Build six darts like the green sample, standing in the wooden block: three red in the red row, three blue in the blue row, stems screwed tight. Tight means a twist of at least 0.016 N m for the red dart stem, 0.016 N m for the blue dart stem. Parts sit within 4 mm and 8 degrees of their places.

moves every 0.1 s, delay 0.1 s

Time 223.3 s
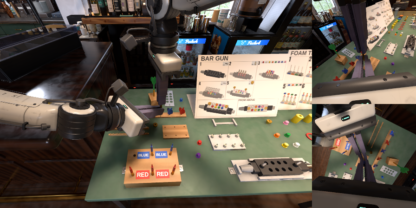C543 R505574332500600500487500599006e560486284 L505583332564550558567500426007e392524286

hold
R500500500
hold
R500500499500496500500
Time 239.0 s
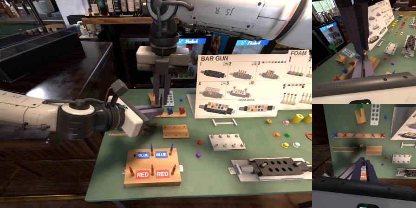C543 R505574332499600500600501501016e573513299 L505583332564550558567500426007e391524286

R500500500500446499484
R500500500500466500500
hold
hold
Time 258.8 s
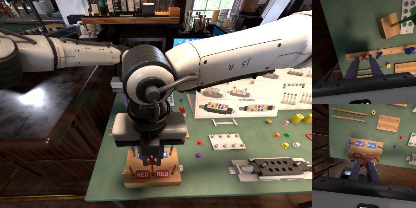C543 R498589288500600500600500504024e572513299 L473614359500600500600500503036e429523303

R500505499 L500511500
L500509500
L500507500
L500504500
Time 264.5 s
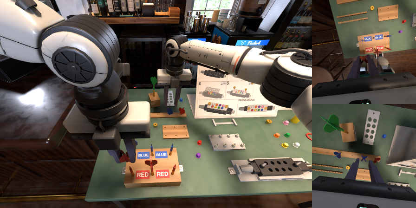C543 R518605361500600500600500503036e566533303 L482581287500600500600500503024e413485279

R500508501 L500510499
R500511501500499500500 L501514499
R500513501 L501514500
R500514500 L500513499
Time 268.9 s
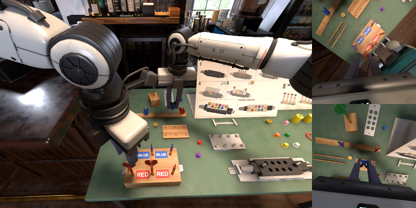C543 R519595347500600501600500504024e577527301 L482581290500600500578500438036e411492284

R499464454 L492495544500476501500e500502501
R498469453 L491500550500472500500e503505505
R497474451 L492503553501471500500e506505508
R494482450 L494506553501474501500e511507511
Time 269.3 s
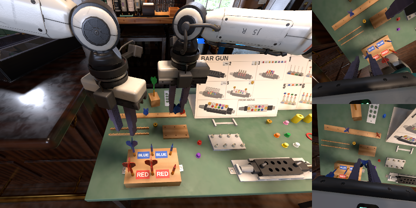C543 R518579324500600501600500504024e588515295 L478580313500600499597500476036e411494285

R491490451 L497508552501477501500e516509514
R491499459 L503512551501483500500e521513517
R492506468 L508516550501490500500e526517520
R494510481 L514520549501495500500e531521521
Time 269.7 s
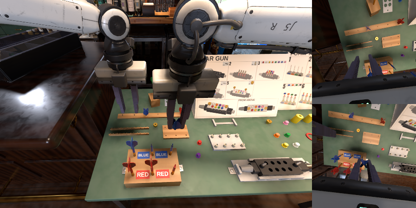C543 R515578306500600501600500504024e589512294 L479584335500600499600500502036e420499293

R497509491 L517522547e534525521
L517524544e535528519
L517525539
R500500500 L513525530
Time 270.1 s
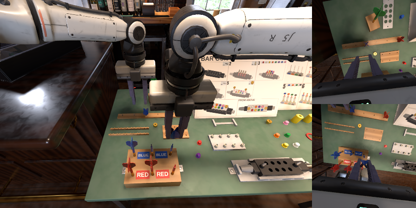C543 R514581304500600500600500504024e588513294 L485594354500600499600500504036e436512301

L509525521
L505523512
L503519504
L501511501
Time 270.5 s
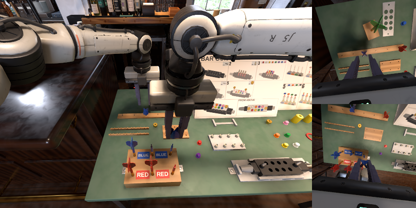C543 R514581304500600500600500504024e588513294 L488604360500600499600500504036e442521304

hold
hold
hold
R500503500 L501502500
R500506501 L501504499
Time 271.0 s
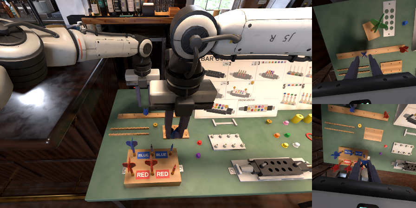C543 R514581304500600500600500504024e588513294 L488605360500600500600500504036e441521304

R500511501 L501508499
R500514501 L500512500
R501514500 L500514500
R501513500 L500514500500501500500e502504500
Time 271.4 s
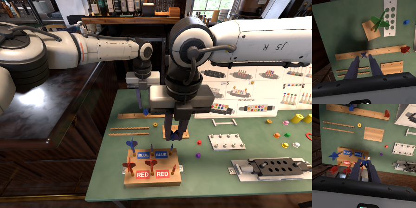C543 R514586304500600500600500504024e589516295 L488609360500600500600500504036e442524304

R501510500 L500513500
R500508500 L501512499
R500506500 L500512500
R500504500 L500511500
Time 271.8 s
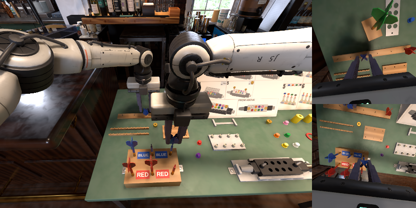C543 R514590304500600500600500504024e589518296 L488615360500600500600500503036e443526305

R500502501 L500509500
L500508500
hold
hold
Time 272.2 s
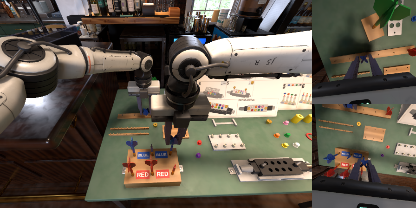C543 R514591304500600500600500504024e589518296 L488619360500600500600500503036e443528305

L500499500500500500465
L500500500
hold
hold
hold
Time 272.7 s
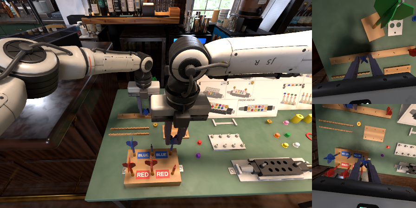C543 R514591304500600500600500504024e589518296 L488619360500600500600500503025e443528305

hold
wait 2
R500500500500504500500 L500497500
R500501500500508500500 L500493500
R499502500500513500500 L500488500
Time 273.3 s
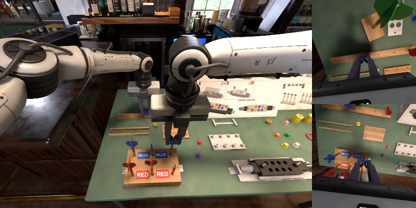C543 R514591304500600500600500500024e589518296 L488618360500600500600500503024e443528305

R499502500500519500500 L500484500
R499502500500525500500 L500484500
R499503500500528500500e499494499 L500486500
R499503500500528500500 L500491500
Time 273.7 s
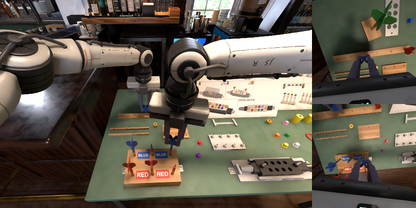C543 R514592304500600500596500473024e588517296 L488612360500600500600500503024e442525304

R499503500500526500500
R499502500500522500500
R500502500500517500512
R500501500500510500500
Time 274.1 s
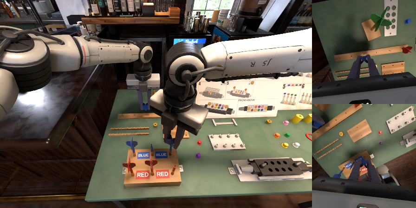C543 R513593304500600500577500436024e587516296 L488610360500600500600500503024e442524304

hold
hold
hold
hold
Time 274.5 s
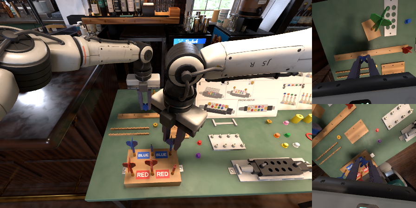C543 R513593304500600500573500432036e587516296 L488610360500600500600500503024e442524304

R500499500 L500499499
R500496500 L498496495
R500490500 L495490491
R500481500 L491481484e481477494
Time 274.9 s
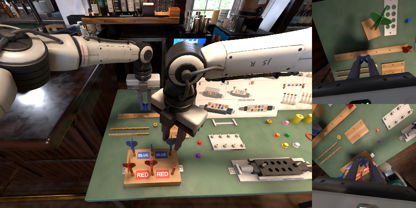C543 R513592304500600500573500432036e587515295 L488609358500600500600500503024e439521304

R501475502500497500500 L487473476e476468490
R504475509500491500500 L485466468
R508479518500484500500 L484463463
R512488528500474500500 L486464460
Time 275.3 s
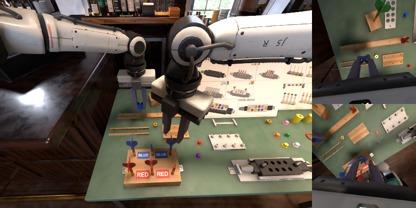C543 R515581307500600500579500439036e589512294 L482596347500600501600500503024e426506298

R515497536500467500500e505508501 L488466457e473471478
R516504542500466500500e503510502 L493468455e478472477
R517508544501468500500 L498472454e484477479
R517513545501475500500 L508479457e494481484
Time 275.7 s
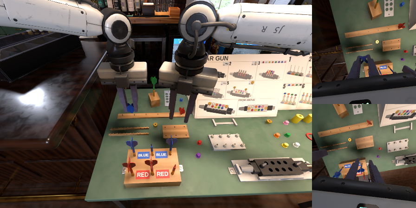C543 R521581324499600499598500482036e590517295 L478581328500600501600500503024e416494287

R516516546501484499500 L519486459
R514519547501492499500 L530494463
R514522547 L536500467
R513524545 L533505474
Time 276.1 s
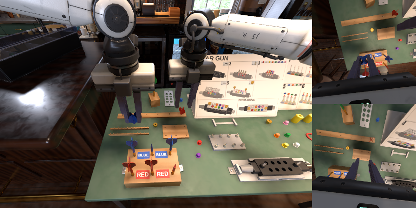C543 R527587342500600499600500503036e587521297 L486576312500600501600500503024e419489285

R511525540 L526508480e522495502
R507525531 L515509488
R505525521 L507508495
R502523511 L502505498500499499500
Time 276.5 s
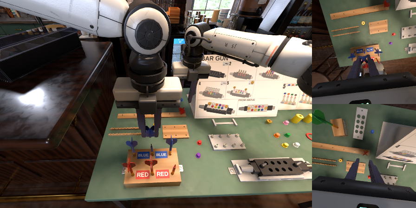C543 R533599359500600499600500503036e578530301 L497580303499600500600501503024e429487286

R500518504
R500509502
R500503500
hold
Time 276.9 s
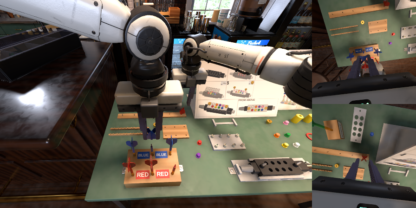C543 R533605361500600500600500503036e578533301 L498581303500600500600500504024e429487286

hold
R500502501 L500503501
R500504501 L500506501
R500508500 L499511502
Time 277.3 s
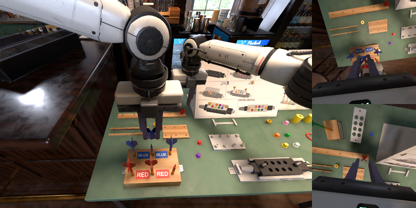C543 R533606362500600500600500503036e578533301 L498581303500600500600500504024e429488287

R500511501500499500500 L499514502
R500513501 L499514501
R500514501 L499513501
R500514500 L500510501
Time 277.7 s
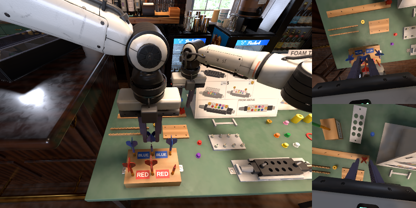C543 R533611362500600500600500504036e577536301 L497587304500600500600500504024e430491289

R500513500 L500508501
R500511500 L500506500
R500511500 L500504499
R500509500 L500502500
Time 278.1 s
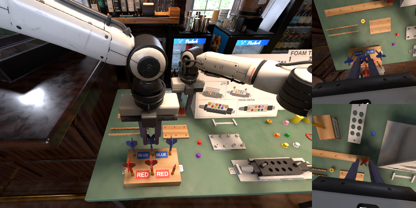C543 R533616362500600500600500504036e577538302 L497590304500600500600500504024e430492290

R500507500
R500504500
hold
hold
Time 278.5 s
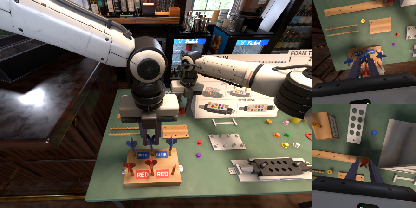C543 R533619362500600500600500504036e577540302 L497591304500600500600500504024e430492290

R500500500500500500464
hold
hold
hold
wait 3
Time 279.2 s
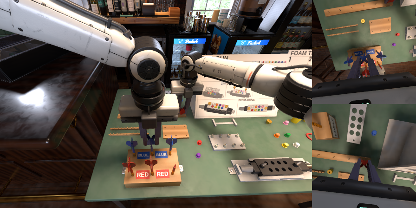C543 R533619362500600500600500504024e577540302 L497591304500600500600500504024e430492290

hold
R500497500 L500500500500504500500
R500493500 L500501500500508500500
R500488500 L501502499500513500500e501502501
R500484500 L501502499500519500500
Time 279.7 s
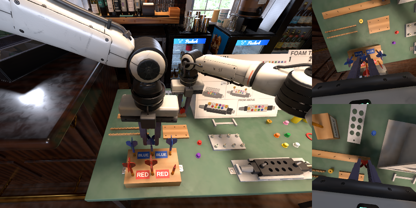C543 R533616362500600500600500504024e577538302 L497591304500600500600500492024e430492290

R500483500 L501503499500525501500
R500486500 L501503499500528500500
R500492500 L501503499500528500500
L501503499500526500500e499506504
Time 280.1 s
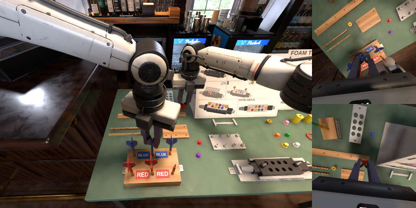C543 R533610362500600500600500504024e578535301 L498592303500600500588500453024e429497293

L501503499500522500500
L501502499500517500512
L500501500500510500500
hold
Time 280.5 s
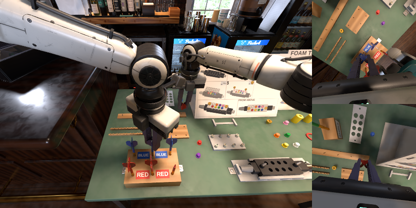C543 R533610362500600500600500504024e578535301 L498593303500600500573500432024e429499294

hold
hold
hold
R500499500 L500499499
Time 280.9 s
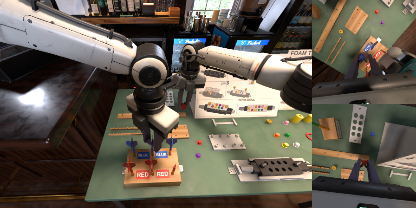C543 R533610362500600500600500504024e577535301 L498593303500600500573500432036e428499294

R500495496 L500495499
R500490491 L500490500
R501481483 L499481500
R501473475 L497473500500499500500
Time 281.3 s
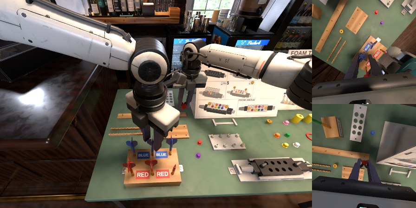C543 R533605357500600501600500504024e582532300 L498589303500600500573500432036e427497293

R499467468 L489469497500496500500e486485487
R496464464e520477490 L479468495500493500500e478483482
R491465461e515476490 L467471493500489500500
R486467460 L458476492500485501500
